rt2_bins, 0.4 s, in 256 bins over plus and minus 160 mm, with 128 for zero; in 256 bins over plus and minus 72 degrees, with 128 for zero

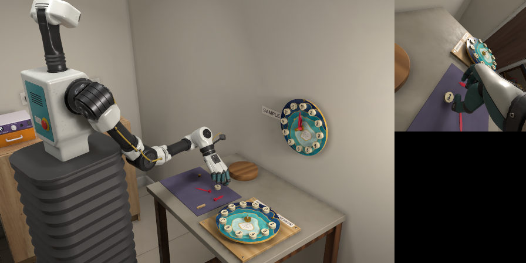R 487 -305 844, -1 1 -100, -18 -98 0, 22, tips 17 21 107, 17 73 108, 6 43 74, -10 40 66, -21 39 59. Base. Camera -584 -1231 1729, 65 64 -41, 69 -72 -4

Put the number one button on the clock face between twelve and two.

0 133 140 120 128 127 129 195 128 128 128 128 128 128 128 128 128 128 128 128 128 128 128 128 128 128
